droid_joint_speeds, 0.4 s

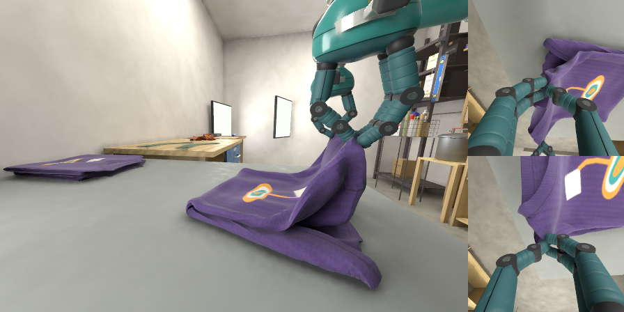R joints 86 107 -51 108 103 -99 -11, 415 -455 159, -7 -12 -99, 78 61 -13, 0, tips 0 -3 141, 12 6 144, -12 5 144. L joints 151 6 -86 81 -60 66 140, 281 -273 160, 0 -19 -98, 80 59 -12, 0, tips 0 6 143, 12 -7 145, -12 -8 145. Torso joints 386. Base. Head -28 10. Camera 178 -44 167, 87 -46 -17, -47 -88 0

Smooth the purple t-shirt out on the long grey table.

[0.38, -0.26, -0.14, -0.16, -0.07, -0.26, 0.11, 1.00, 0.000, 0.000, 0.000, 0.000, 0.000, 0.000, 0.000, 0.000, 0.000, -0.03, 0.20, 0.04, 0.06, 0.03, 0.07, -0.12, 1.00, 0.000, 0.000, 0.000, 0.000, 0.000, 0.000, 0.000, 0.000, 0.000, 0.001, 0.000, 0.000, 0.000, 0.00, 0.00]
